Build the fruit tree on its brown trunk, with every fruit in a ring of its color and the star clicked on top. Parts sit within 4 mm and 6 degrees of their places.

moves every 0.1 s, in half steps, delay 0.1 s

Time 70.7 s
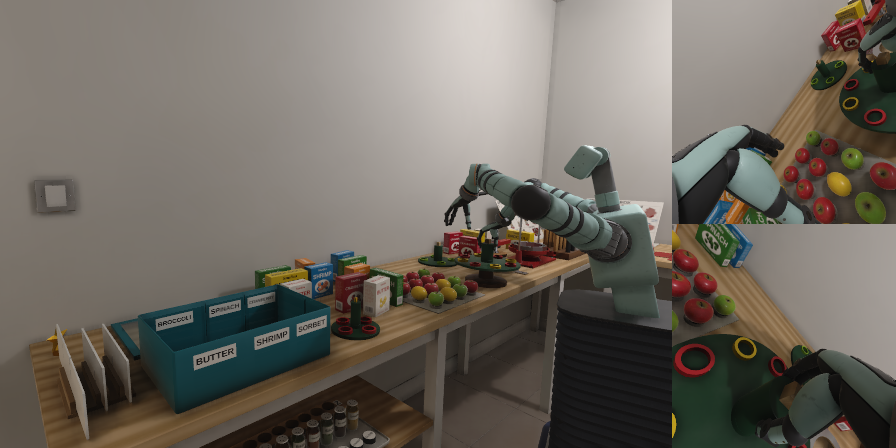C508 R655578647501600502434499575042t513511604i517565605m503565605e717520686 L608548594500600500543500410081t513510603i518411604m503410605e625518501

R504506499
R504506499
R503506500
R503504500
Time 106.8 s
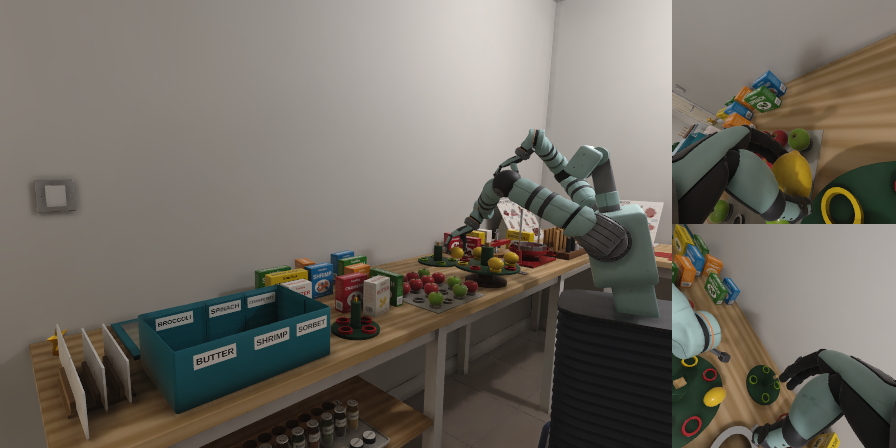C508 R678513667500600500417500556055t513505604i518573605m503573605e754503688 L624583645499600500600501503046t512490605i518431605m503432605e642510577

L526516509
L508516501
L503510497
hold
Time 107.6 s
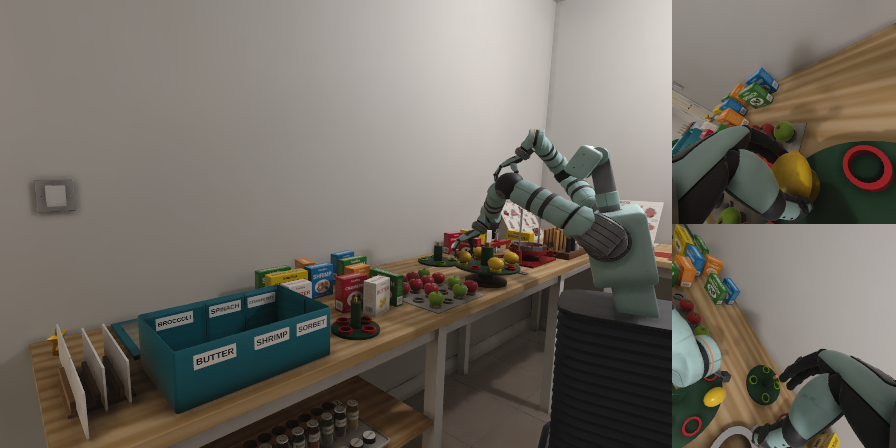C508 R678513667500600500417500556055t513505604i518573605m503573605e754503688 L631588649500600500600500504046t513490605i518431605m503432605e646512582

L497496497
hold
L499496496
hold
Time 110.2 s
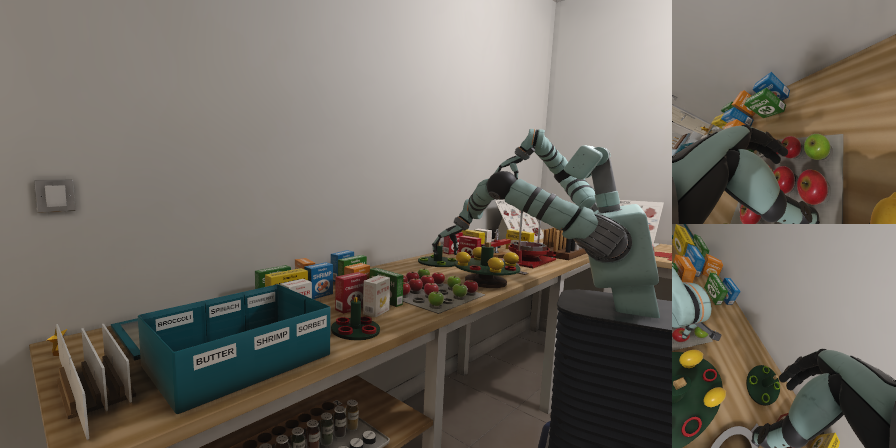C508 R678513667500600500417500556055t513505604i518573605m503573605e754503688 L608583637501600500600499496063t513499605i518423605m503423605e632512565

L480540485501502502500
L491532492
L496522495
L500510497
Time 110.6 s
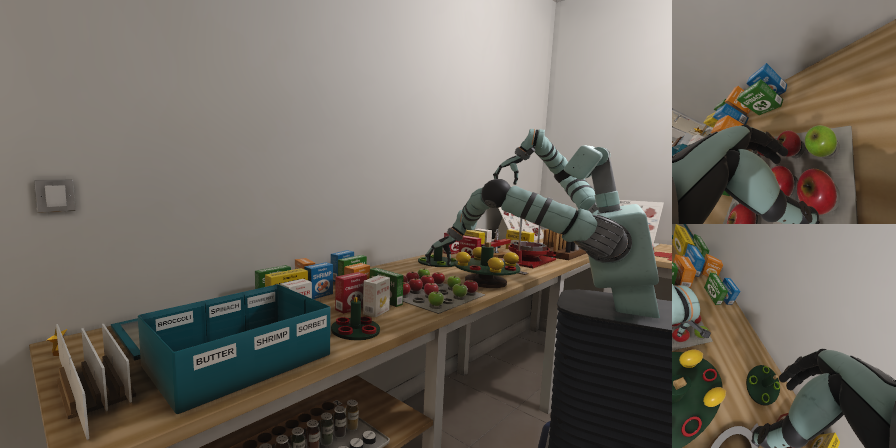C508 R678513667500600500417500556055t513505604i518573605m503573605e754503688 L602593634500600500600500494063t513499605i518423605m503423605e628517563

hold
hold
hold
L500512497
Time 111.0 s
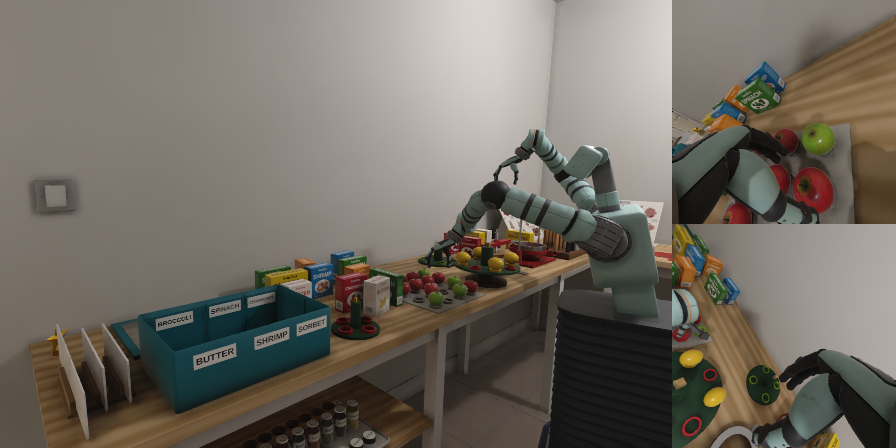C508 R678513667500600500417500556055t513505604i518573605m503573605e754503688 L602594634500600500600500494063t513499605i518423605m503423605e627518563

L500530497
L502542499
L502544499t500499500i500504500m500503500
L502536496t500496500i500506500m500505500
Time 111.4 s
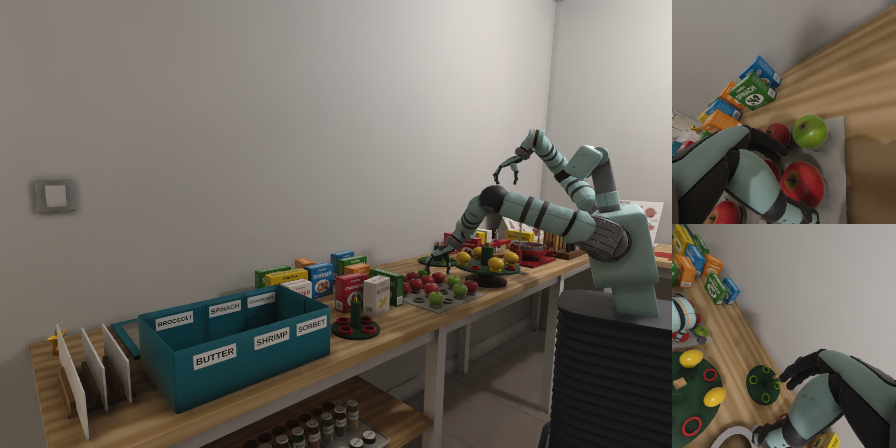C508 R678513667500600500417500556055t513505604i518573605m503573605e754503688 L602602634500600500600500494063t513499605i518423605m503423605e627522565

L502522496
L502508499i500506500m500505500
L502500499t500497500i500505500m500505500
Lt500497500i500505500m500505500
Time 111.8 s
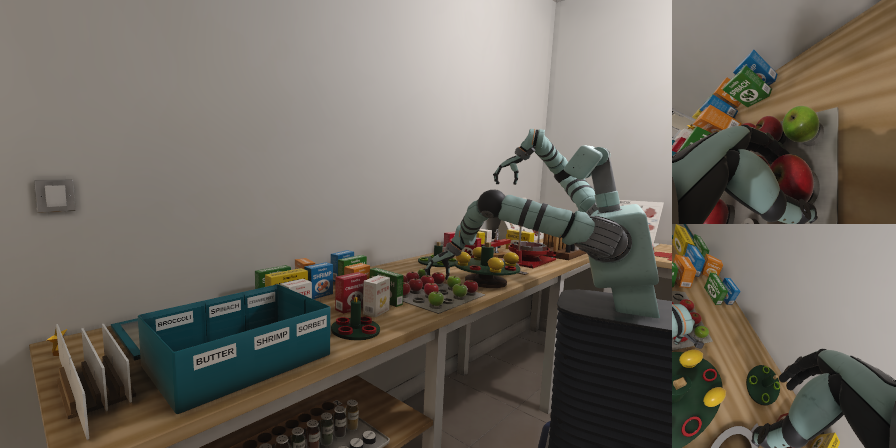C508 R678513667500600500417500556055t513505604i518573605m503573605e754503688 L602607634500600500600500494053t513495605i518430605m503428605e626526566

Lt500497500i499500500m500505500
Lt500497500m500502500
Lt500496500i500499500m500499500
Lt500497500i500503500m500501500
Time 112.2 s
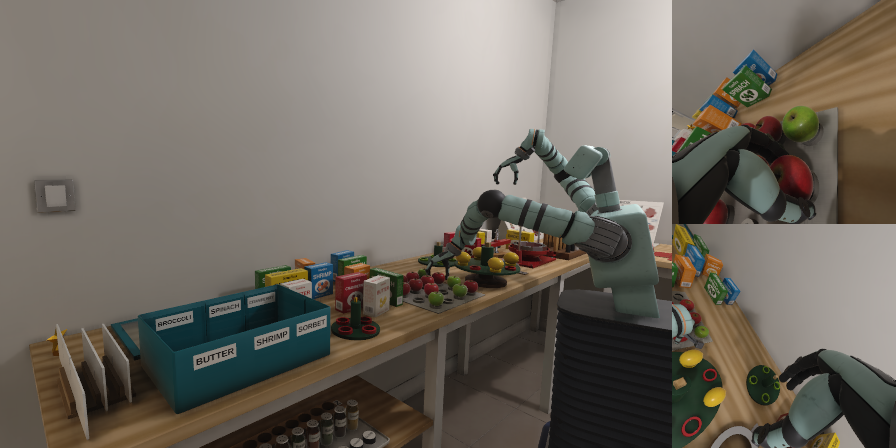C508 R678513667500600500417500556055t513505604i518573605m503573605e754503688 L602607634500600500600500494049t513493605i517431605m503431605e626526566

Lt500493500i500507500m500504500
L500494497t500490499i500509499m500506499
L500478497
L503456497500502500500t500488499i500508499m500506499
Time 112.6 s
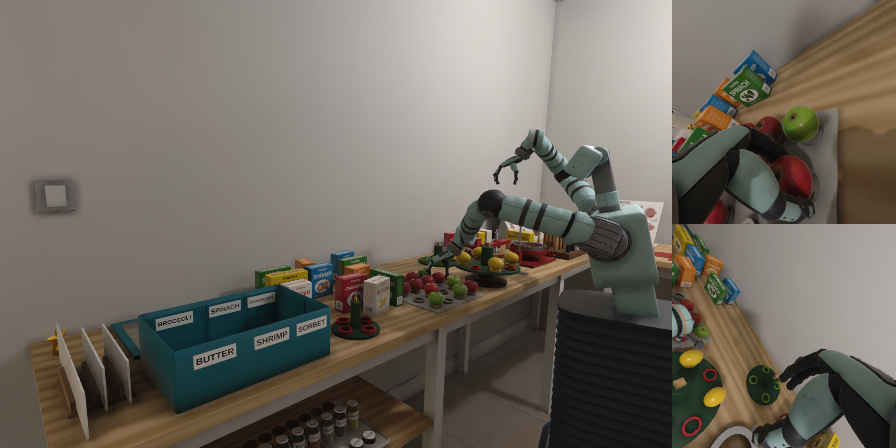C508 R678513667500600500417500556055t513505604i518573605m503573605e754503688 L602606634500600500600500494046t513492605i518433605m503432605e626526566

L509428505
L519408513500504500500e517452499
L536400527498506501500
L553404542498506501500
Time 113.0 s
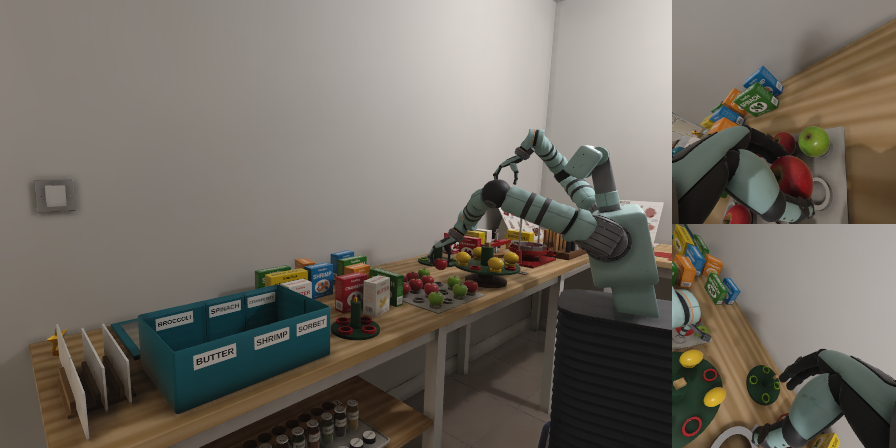C508 R678513667500600500417500556055t513505604i518573605m503573605e754503688 L604590636500600500600500491046t513492605i518434605m503433605e628517564

L570422559500506500500
L582440570500508500500
L589464575500508500500
L591488575500508500500
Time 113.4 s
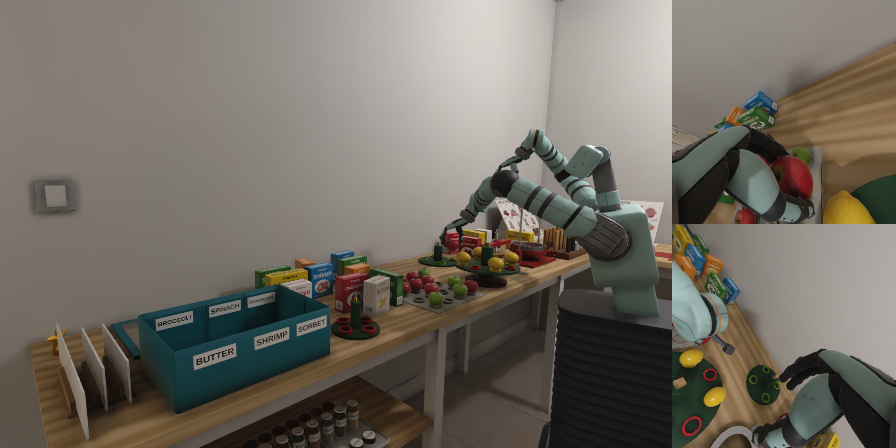C508 R678513667500600500417500556055t513505604i518573605m503573605e754503688 L620575650499600500599500486046t513492605i518434605m503433605e638510572

L581514565502508499500
L565536553502506499500
L541548533
L523548518501502502500
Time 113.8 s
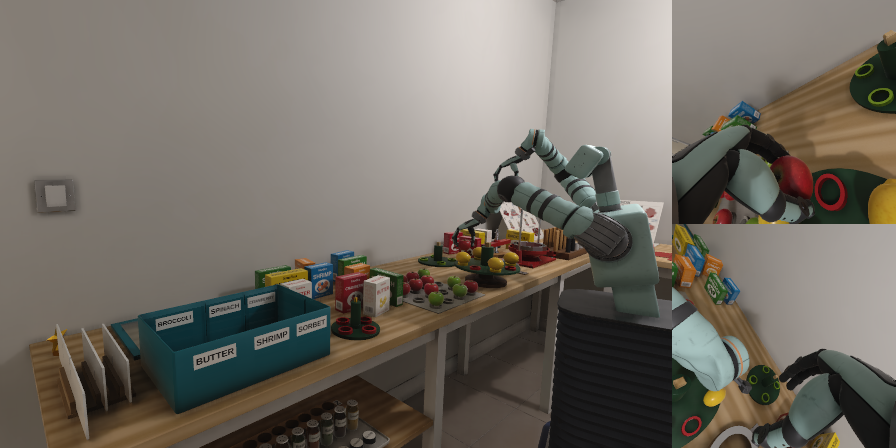C508 R678513667500600500417500556055t513505604i518573605m503573605e754503688 L637580664500600499598500481046t513492605i518434605m503433605e649515586

L509540505
L503524497
L501510494
hold
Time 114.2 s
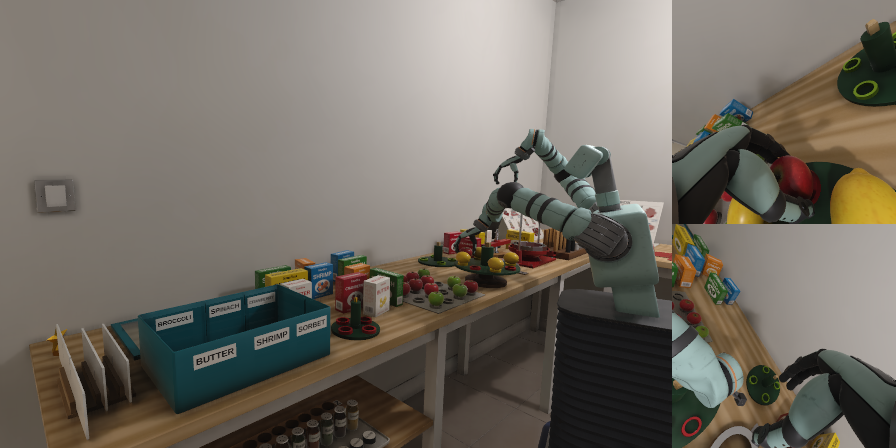C508 R678513667500600500417500556055t513505604i518573605m503573605e754503688 L639588666499600500598500480046t513492605i518434605m503433605e651520590

hold
hold
L499496498
L499498498t501491499i499505499m501504499
L500502497t500497500i500502500m500501500
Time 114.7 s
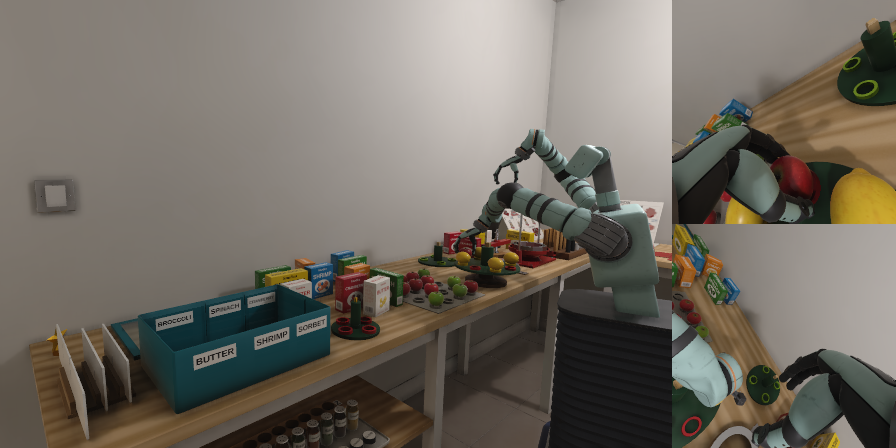C508 R678513667500600500417500556055t513505604i518573605m503573605e754503688 L638588666499600500598500480046t513492605i518434605m503433605e651521590

L500502497t500501500i500499500m500499500
L500500497t500501500m500498500
Lt500502500i500498500m500498500
Lt500502500i500498500m500498500
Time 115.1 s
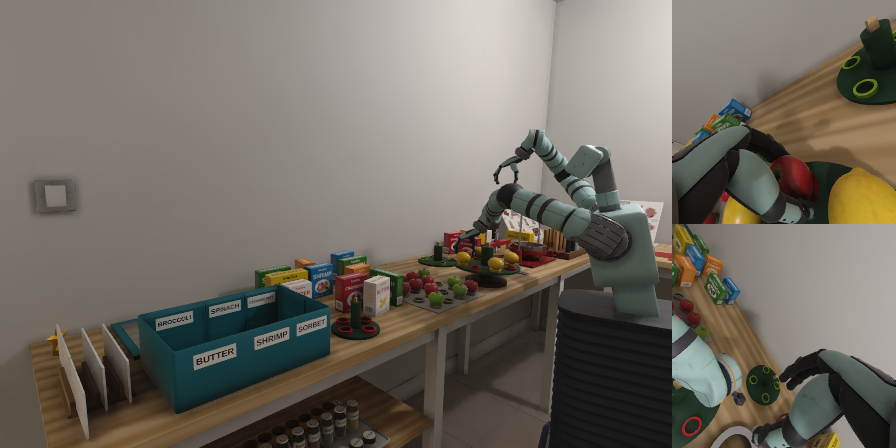C508 R678513667500600500417500556055t513505604i518573605m503573605e754503688 L638589666499600500598501480049t513494605i518433605m503431605e651521590

Lt500505500i500493500m500494500
Lt500503500
Lt500498500i500497500m500498500
L500486497t500501500i500496500m500496500
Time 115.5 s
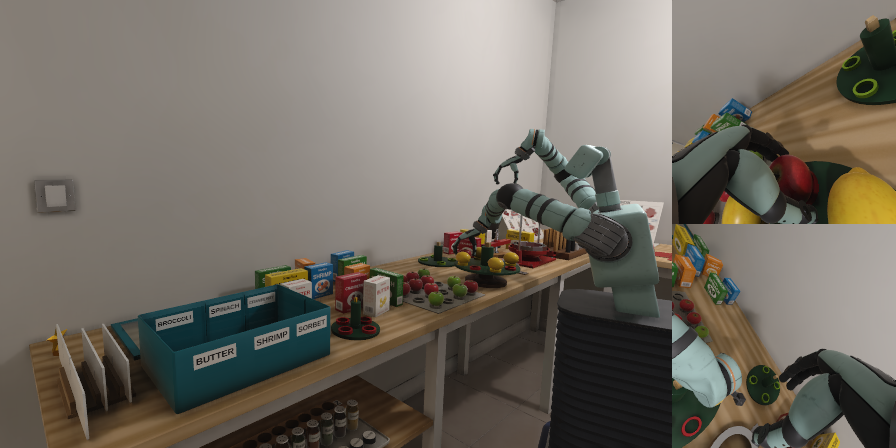C508 R678513667500600500417500556055t513505604i518573605m503573605e754503688 L638589666499600500598500480059t513497605i518426605m503426605e651522590

L499470496
L490458482
L476454462500498500500
L458458441500494500500e467460454
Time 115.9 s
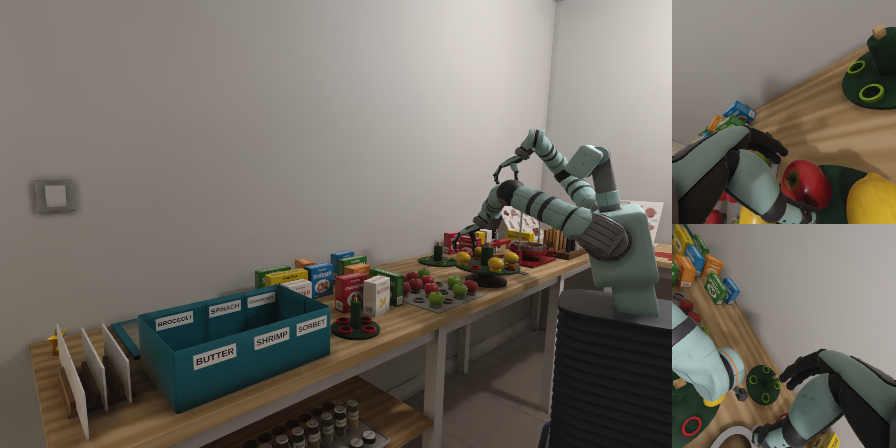C508 R678513667500600500417500556055t513505604i518573605m503573605e754503688 L636583664499600500598501481062t513498605i518424605m503423605e650518588

L440468419500492500500e457458439
L432476406500490500500
L427486400499488498500
L425494398499488498500
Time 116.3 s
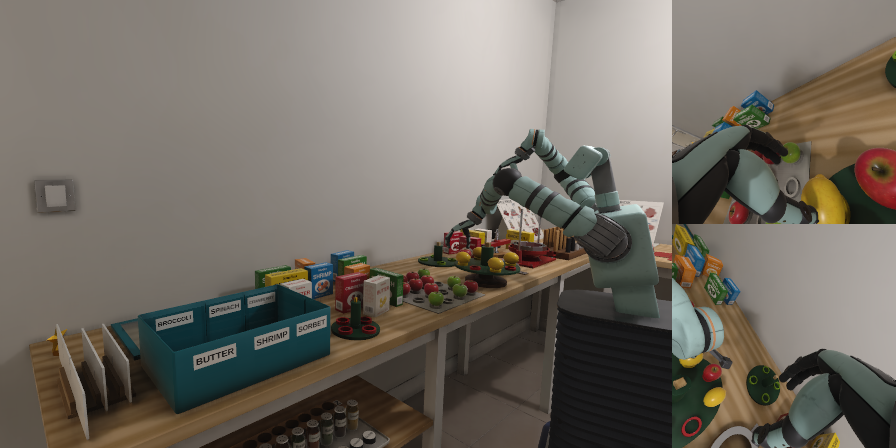C508 R678513667500600500417500556055t513505604i518573605m503573605e754503688 L623577646499600501599501487062t513498605i518423605m503423605e641508574

L427500400498488501500
L427506400498488501500
L427512400499488498500
L428518398499488498500
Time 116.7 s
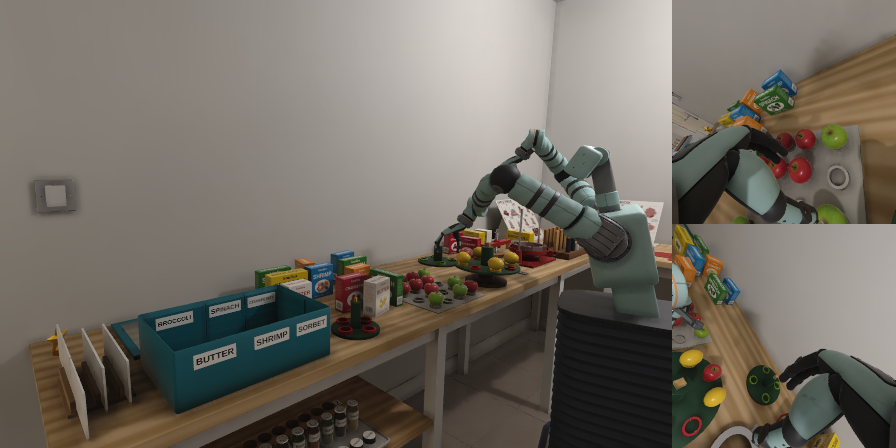C508 R678513667500600500417500556055t513505604i518573605m503573605e754504688 L607578625500600500600500496062t513498605i518423605m503423605e631505556

L429524403500488500500
L436530411498490501500
L444532424498492501500
L460536442500494500500
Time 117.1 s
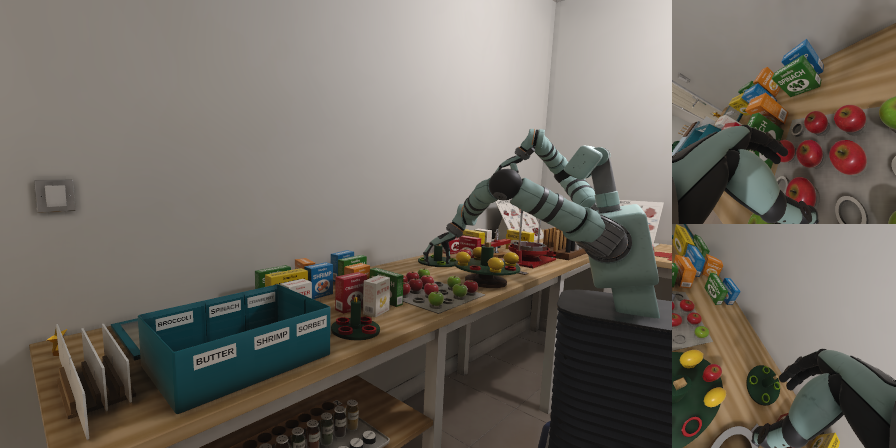C508 R678513667500600500417500556055t513505604i518573605m503573605e754504688 L592585605500600500600500503062t513498605i518423605m503423605e624509538

L473538458500496500500
L483534473
L493526488
L499514496
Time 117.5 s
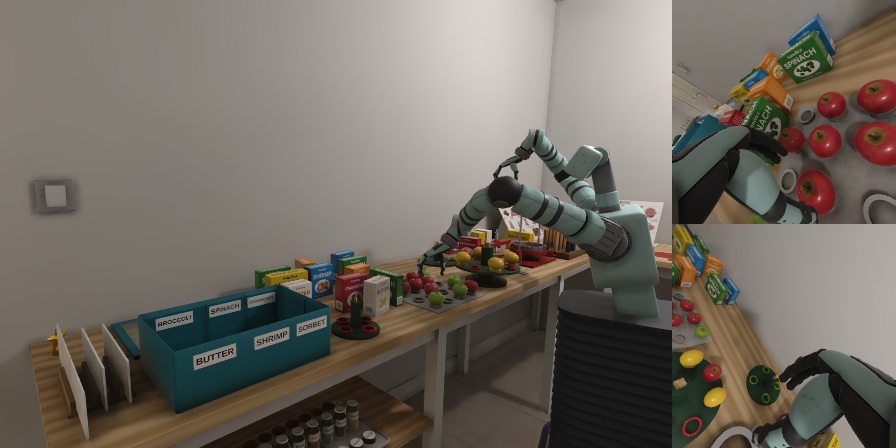C508 R678513667500600500417500556055t513505604i518573605m503573605e754504688 L586593597500600500600500506062t513498605i518423605m503423605e621514532

hold
hold
hold
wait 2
L503496500500498500500
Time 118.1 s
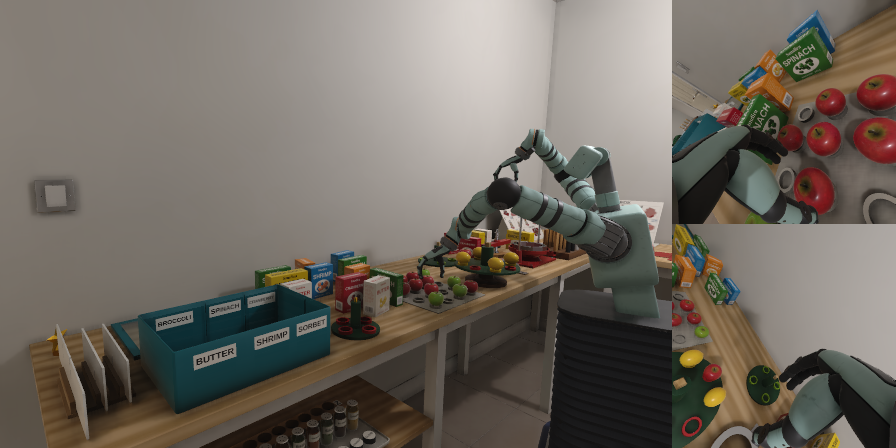C508 R678513667500600500417500556055t513505604i518573605m503573605e754504688 L586594596500600500600500506062t513498605i518423605m503423605e620515532

hold
hold
L502500499
L502514499
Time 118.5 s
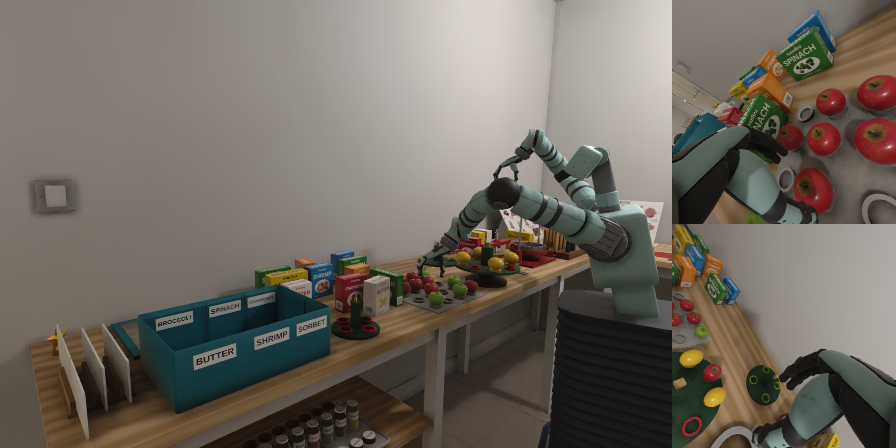C508 R678513667500600500417500556055t513505604i518573605m503573605e754504688 L586594597500600500600500507062t513498605i518423605m503423605e620515532

L502530499
L502542499
L502544499t500498500i500503500m500503500e493522519
L503536497t500495500i500505500m500505500
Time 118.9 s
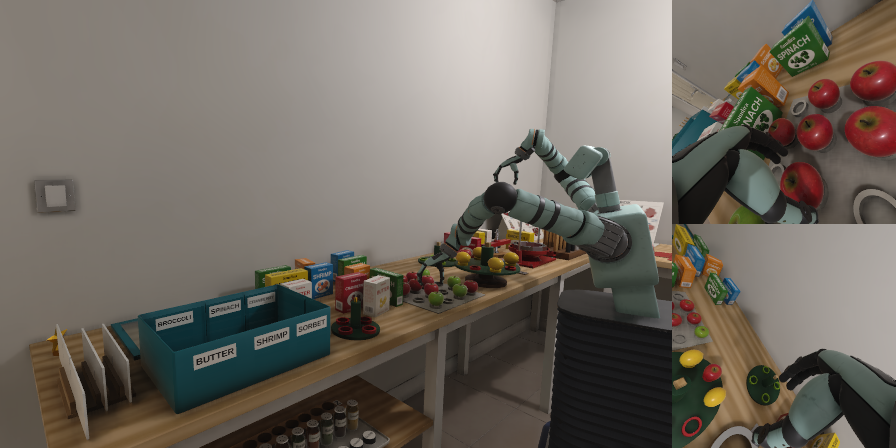C508 R678513667500600500417500556055t513505604i518573605m503573605e754504688 L586602597500600500600500507062t513498605i518423605m503423605e619518534

L503522497i500505500
L502510499t500496500i500505500m500505500
L502500499t500496500i500505500m500505500
Lt500496500i500505500m500505500
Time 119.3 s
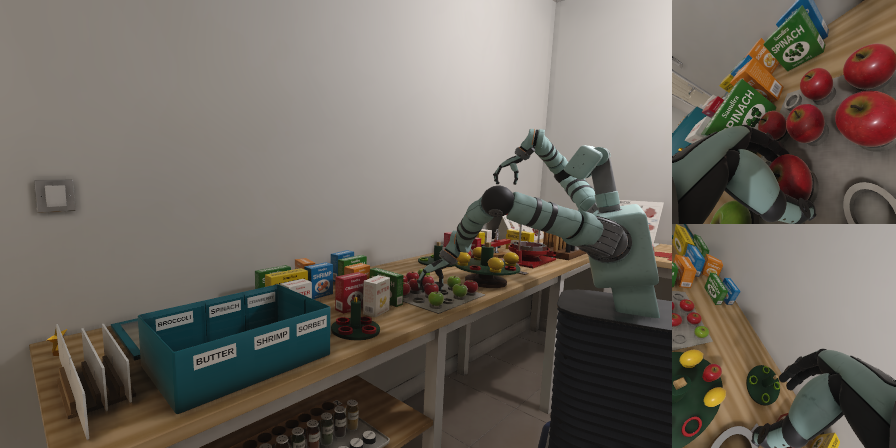C508 R678513667500600500417500556055t513505604i518573605m503573605e754503688 L586607597500600500600500507052t513493605i518429605m503429605e618521536

Lt500496500i500505500m500505500
Lt500499500i500501500m500501500
Lt500494500i500503500m500501500
Lt500489499i500506499m501503499
Lt500488499
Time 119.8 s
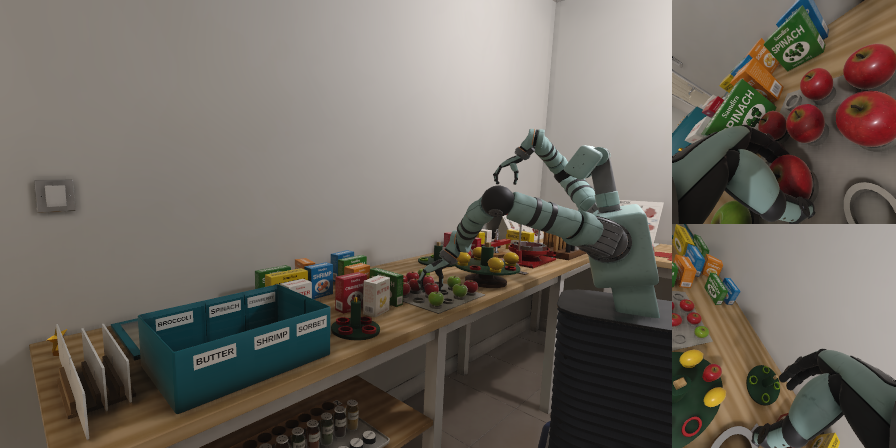C508 R678513667500600500417500556055t513505604i518573605m503573605e754503688 L586607597500600500600500507048t513492605i518432605m503431606e618521536

L502494499t500488499i499508499m500505499
L502480499t500488499m500506499
L504460499500502500500t501488499
L511438501500506500500
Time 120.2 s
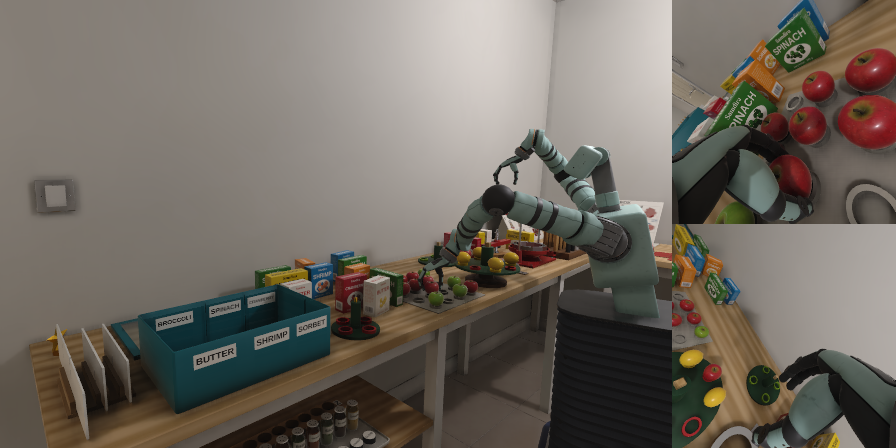C508 R678513667500600500417500556055t513505604i518573605m503573605e754503688 L586604597500600500600500506046t513491605i518433605m503431605e618520536

L521420506500508500500
L539416512500516500500
L555418519500526500500
L574428526500532500500
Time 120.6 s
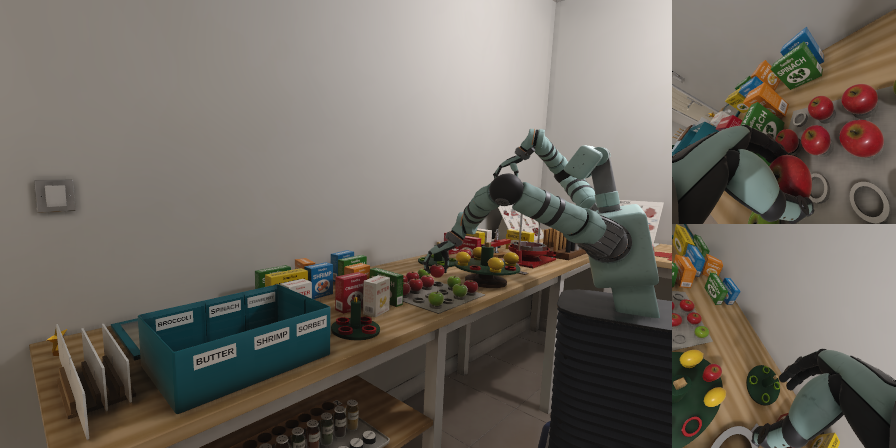C508 R678513667500600500417500556055t513505604i518573605m503573605e754503688 L592588599500600501600500496046t513491605i518433605m503432605e621512531

L592438535500534500500
L602450537499536498500e521464516
L607460538499536498500
L613470541500536500500
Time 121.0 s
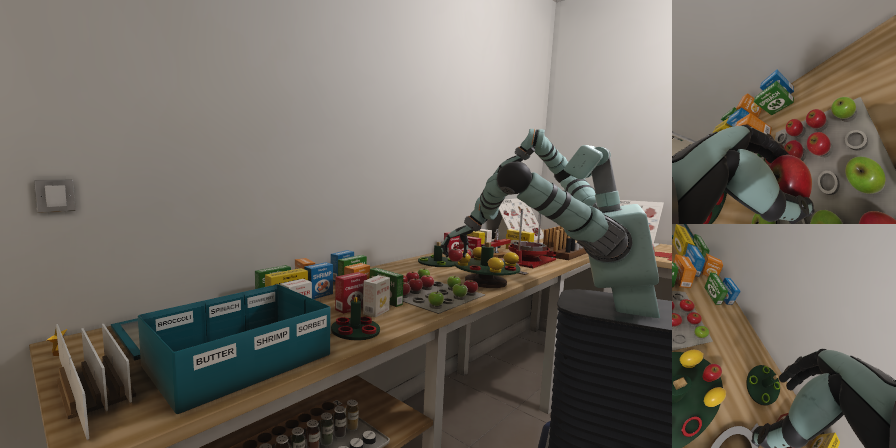C508 R678513667500600500417500556055t513505604i518573605m503573605e754503688 L612576607500600500595500470046t513491605i518433605m503432605e626504530

L613480541500536500500
L613486541499538498500
L614488543500538497500
L614492543500536497500
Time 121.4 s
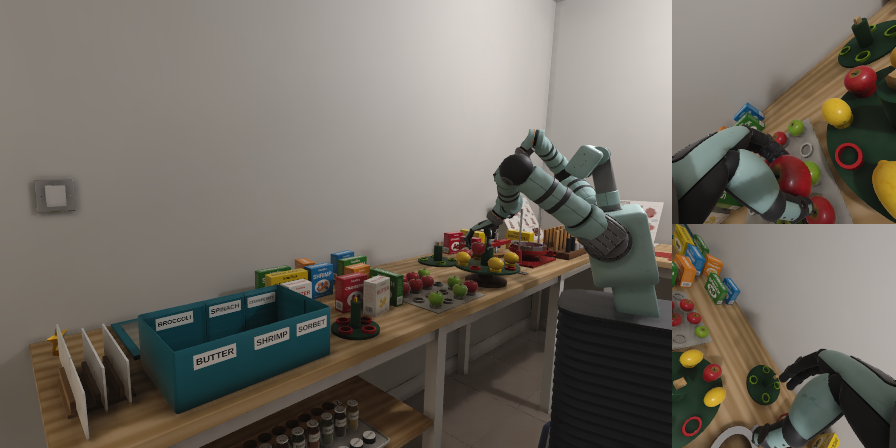C508 R678513667500600500417500556055t513505604i518573605m503573605e754503688 L637572616499600500583501445046t513491605i518433605m503432605e631498538

L616498541500536497500
L611508540502536499500
L602518537502534499500
L585534530500528497500
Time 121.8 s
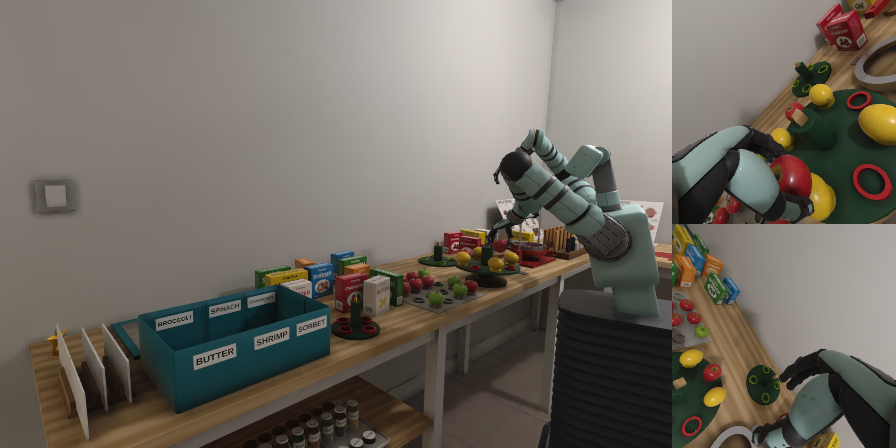C508 R678513667500600500417500556055t513505604i518573605m503573605e754503688 L661573625499600500566500425046t513491605i518433605m503432605e636496551

L566548523502520499500
L540554513502512499500
L519550505
L507536499
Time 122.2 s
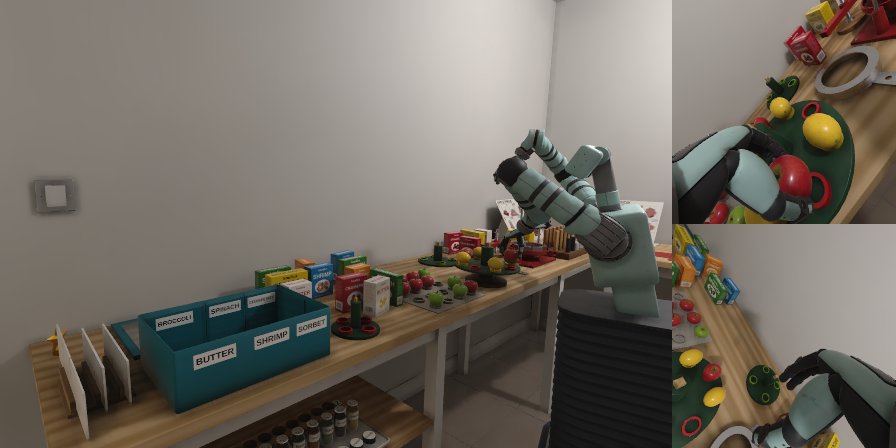C508 R678513667500600500417500556055t513505604i518573605m503573605e754503688 L673583630499600500556500417046t513491605i518433605m503432605e640500565

L503522497
L500510497
L500502497
hold
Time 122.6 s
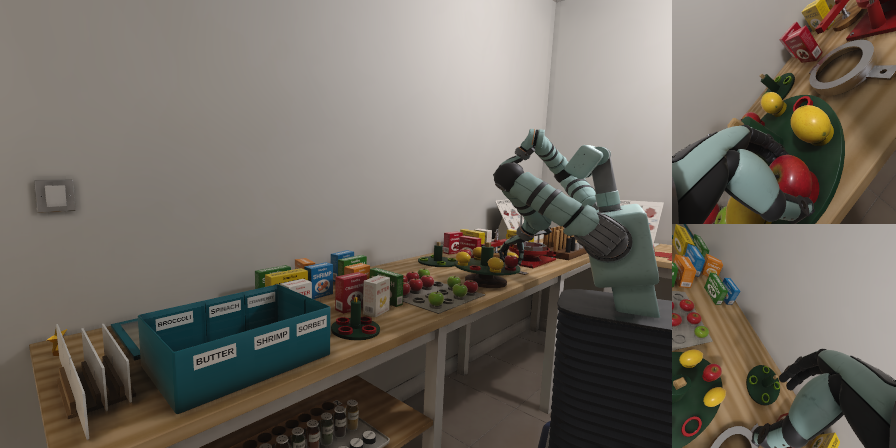C508 R678513667500600500417500556055t513505604i518573605m503573605e754503688 L673588630500600500556500417046t513491605i518433605m503432605e639504569

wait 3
Lt499488499i500508500
L499496496
hold
hold
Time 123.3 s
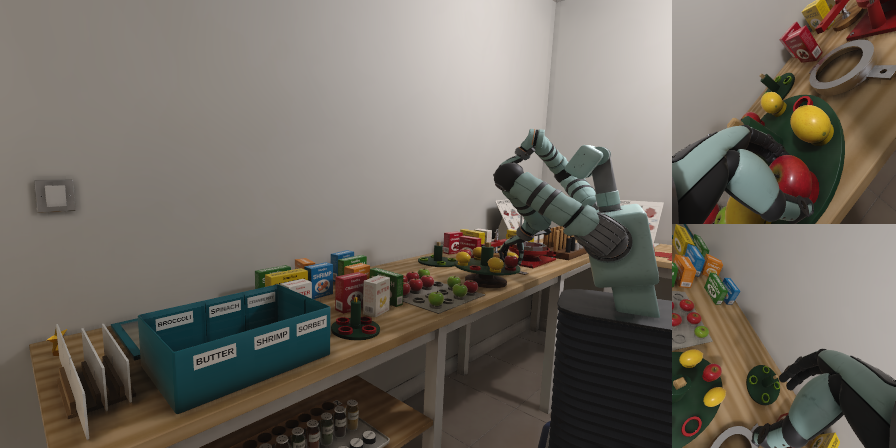C508 R678513667500600500417500556055t513505604i518573605m503573605e754503688 L673588630500600500556500417046t513491605i518433606m503432605e639504568

hold
L502502499t500494500i500504500m500503500
L500506497t501500500i499500500m500501500
Lt500501500i500499500m500499500
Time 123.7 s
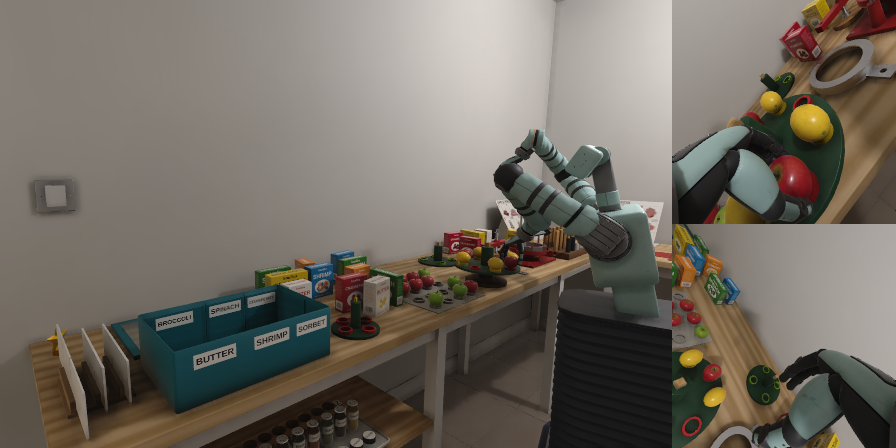C508 R678513667500600500417500556055t513505604i518573605m503573605e754503688 L673589630500600500555500417046t512491605i518433606m503431606e639505569

Lt500501500i500498500m500498500
Lt500502500i500498500m500497500
Lt500503500i500497500m500497500
L502498499t500504500i500494500m500496500
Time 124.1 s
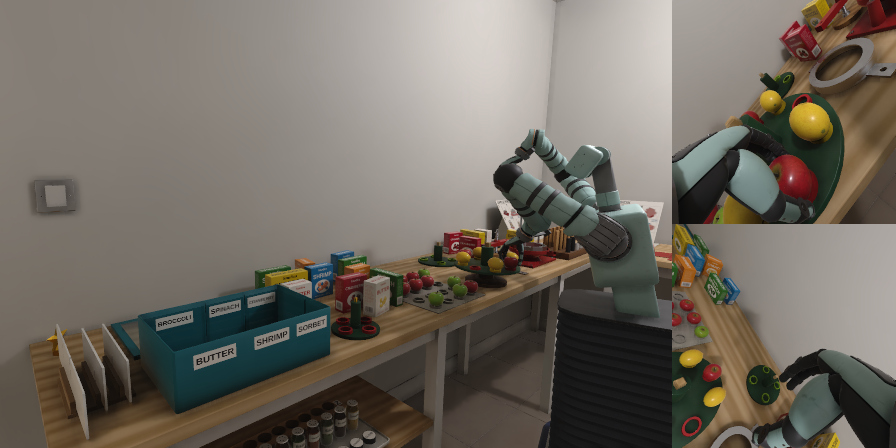C508 R678513667500600500417500556055t513505604i518573605m503573605e754503688 L673589630500600500555500417051t512493605i518431606m503429606e639505569

Lt500502500
L500496497t500502500
L500484497t500503500i500497500m500497500
L499468496
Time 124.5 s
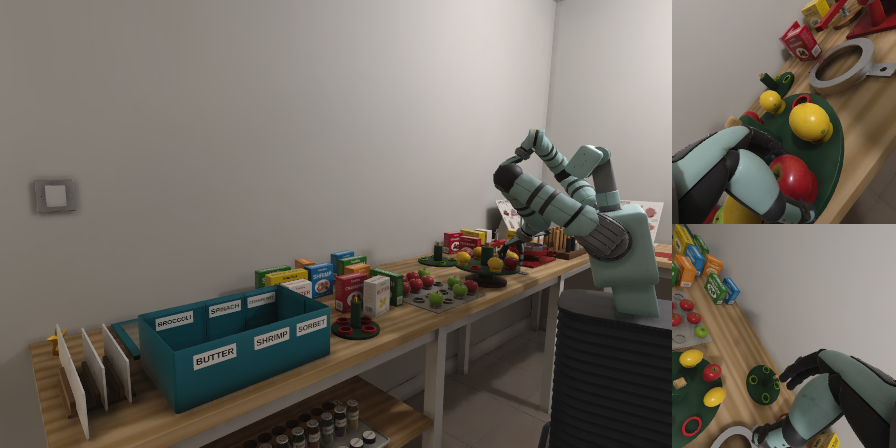C508 R678513667500600500417500556055t513505604i518573605m503573605e754503688 L673589630500600500556500417058t512496605i518425606m503426606e639505569

L485458489500504500500
L468456480500510500500
L443462467500520500500
L419472456500532500500
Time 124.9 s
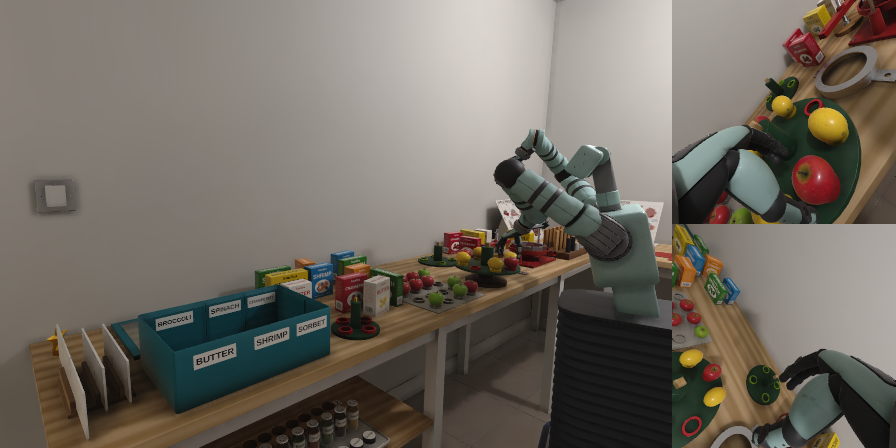C508 R678513667500600500417500556055t513505604i518573605m503573605e754503688 L668581627500600500551500414062t512498605i518423606m503424606e636502561

L404484447500538500500
L398496444500540500500
L400510446498542501500
L404522447498540501500
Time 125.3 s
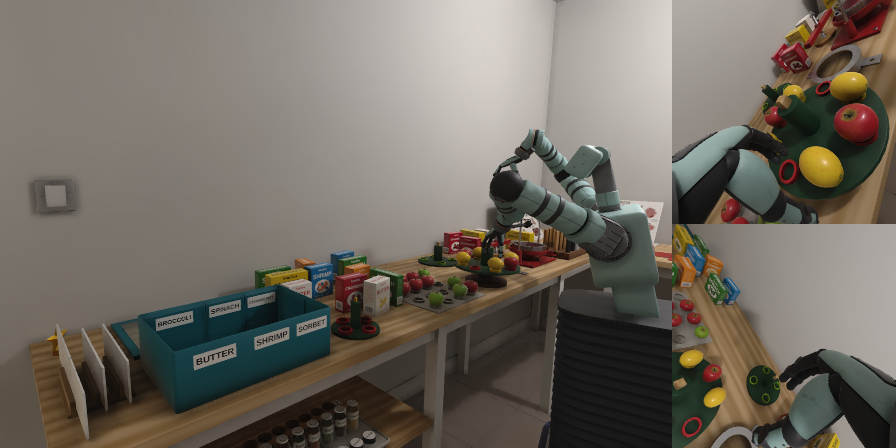C508 R678513667500600500417500556055t513505604i518573605m503573605e754503689 L647579616501600500524500403062t512498605i518423606m503423606e623510533

L416532456501536502500
L431540464501532502500
L453544474500524503500
L470542483498516501500e493526495
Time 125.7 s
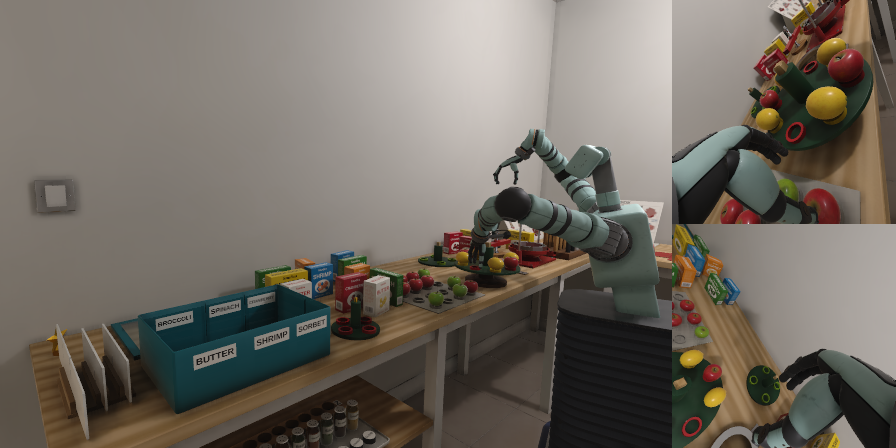C508 R678513667500600500417500556055t513505604i518573605m503573605e754503689 L629587607501600501499501400062t512498605i518423606m503423606e619521515

L487534490498508501500e494516502
L496522495e495512507
L502510499
hold
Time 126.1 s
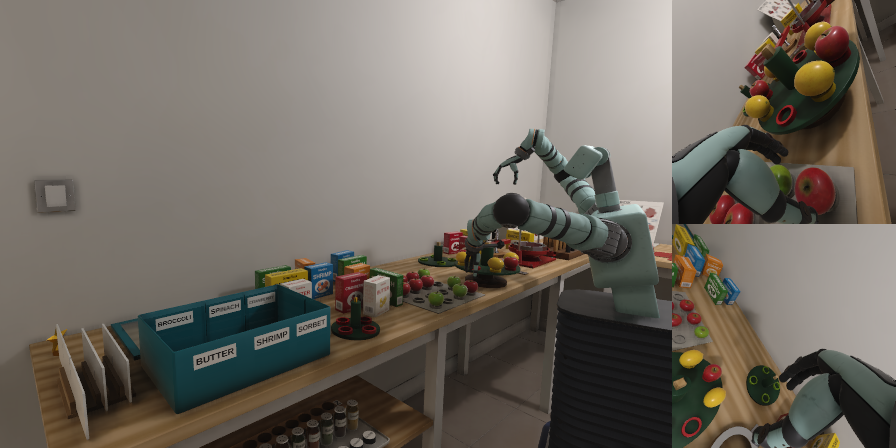C508 R678513667500600500417500556055t513505604i518573605m503573605e754503688 L626594606500600500494500400062t512498605i518423606m503423606e618525513

L503498500500502500500
hold
hold
hold
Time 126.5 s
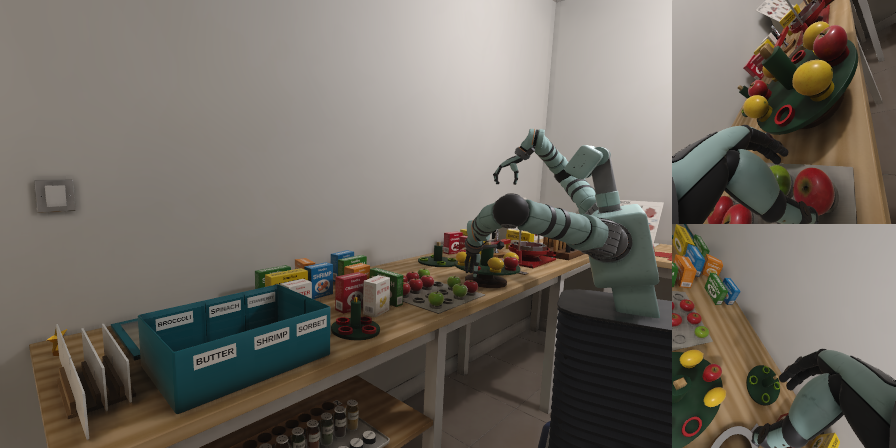C508 R678513667500600500417500556055t513505604i518573605m503573605e754503688 L626594606500600500493500400062t512498605i518423606m503423606e618526514

L503496497
L503502497
L503518500
L503534500
L502544499
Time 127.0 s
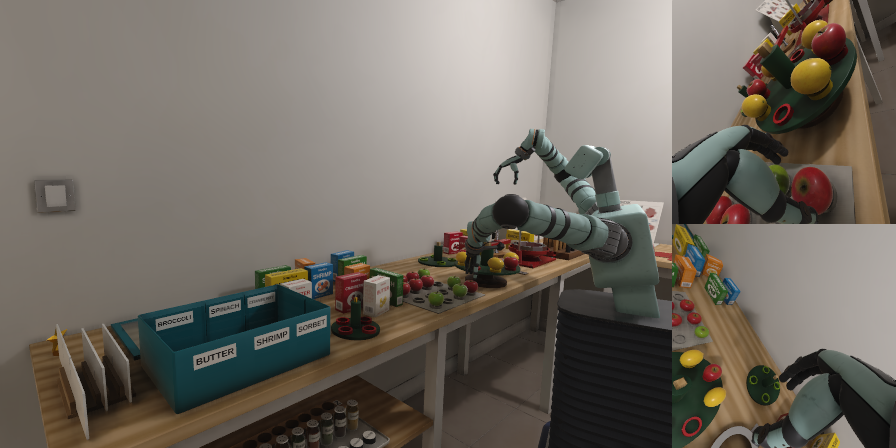C508 R678513667500600500417500556055t513505604i518573605m503573605e754503688 L626596606500600500493500400062t512498605i518423606m503423606e618527514

L502544499t500497500i500502500m500504500
L502532499t500496500m500505500
L502518499
L503508497t500496500i500502500m500505500
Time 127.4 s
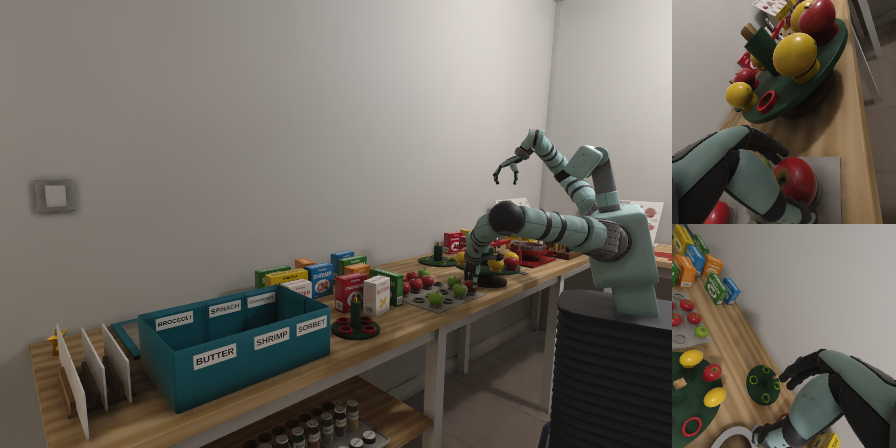C508 R678513667500600500417500556055t513505604i518573605m503573605e754503688 L626606606500600500493500400059t513497605i518425606m503426606e616531516

L504500499t500496500i500503500m500505500
Lm500505500
Lt500496500i500502500m500506500
Lt500501500i500503500m500501500
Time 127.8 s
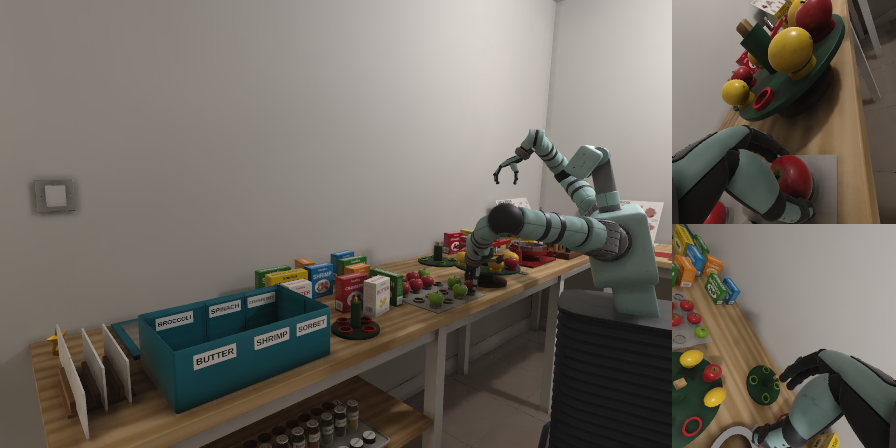C508 R678513667500600500417500556055t513505604i518573605m503573605e754503688 L626607606500600500493500400051t513493605i518427606m503431606e616532516

hold
hold
Li500503500
Li500504500
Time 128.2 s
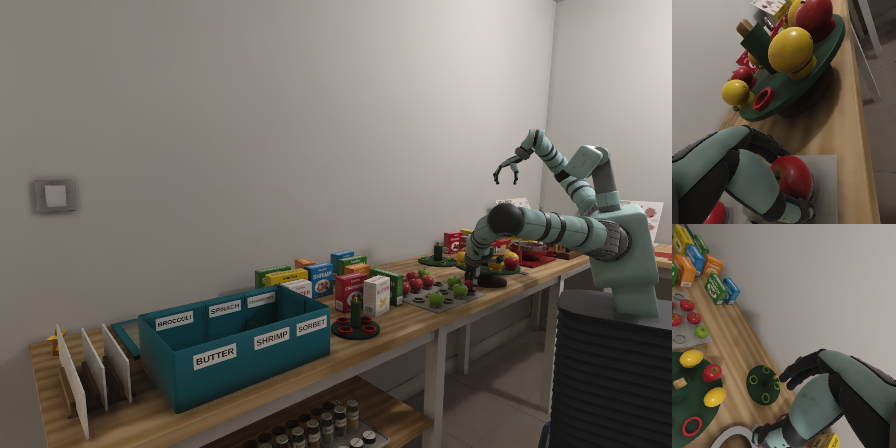C508 R678513667500600500417500556055t513505604i518573605m503573605e754503688 L626607606500600500493500400050t513494605i518430606m503432606e616532516

hold
Li500505500
L503498500i500506500
Lt500496500i500503499m501502499
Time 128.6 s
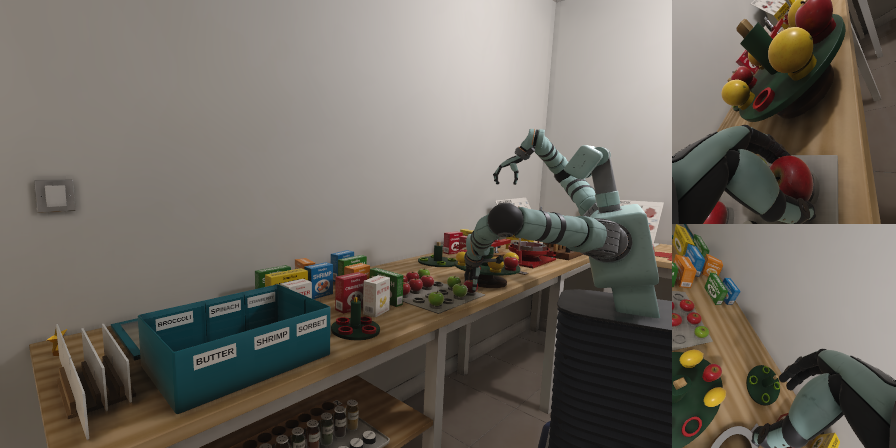C508 R678513667500600500417500556055t513505604i518573605m503573605e754503688 L626607606500600500493500400048t513494605i518434606m503432606e616532516

Lt501491500i500504499m501504499
Lt501486499i500506499m500505499
L502490499t501488499
L502474499t500488499i499508499m500505499
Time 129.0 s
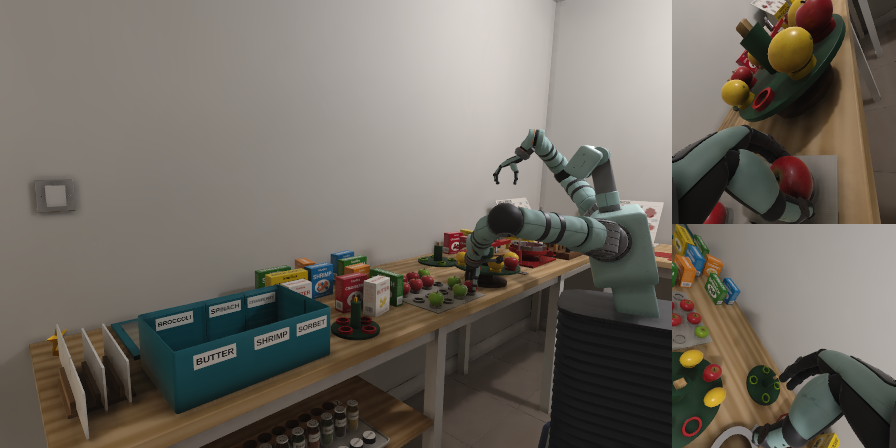C508 R678513667500600500417500556055t513505604i518573605m503573605e754503688 L626607606500600500493500400045t513492605i518435605m503433605e616532517

L504452499m500506499
L507424502
L509402508500502500500e515454496
L516390516500506500500e515450506
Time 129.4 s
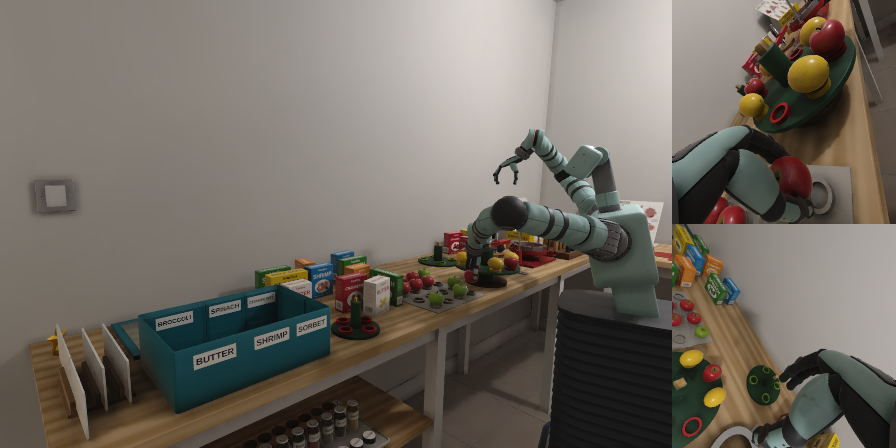C508 R678513667500600500417500556055t513505604i518573605m503573605e754503688 L627594607500600500493500400045t513492605i518435605m503434605e617527515

L523386525500508500500
L534392537500508500500
L542406551500510500500
L554424564500510500500
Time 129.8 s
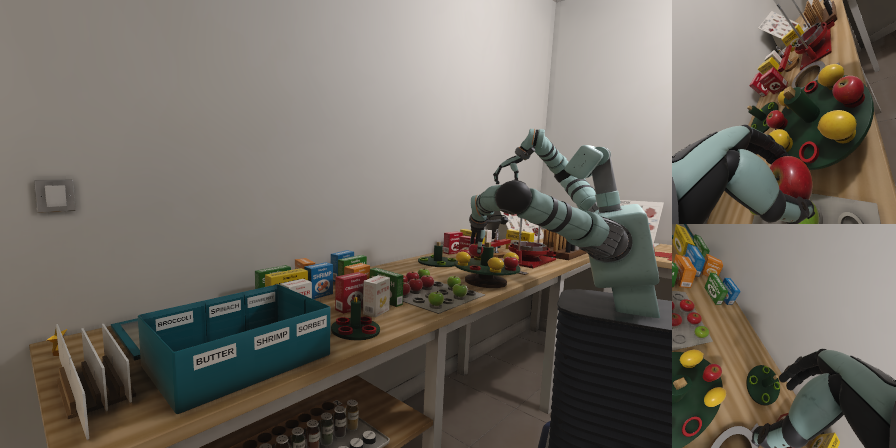C508 R678513667500600500417500556055t513505604i518573605m503573605e754503688 L633571613500600500487500401045t513492605i518435605m503434605e621517517

L564440574500508500500e512464583
L571458582500508500500e518468597
L574476589501508502500e522478604
L577492592503508500500e525490607
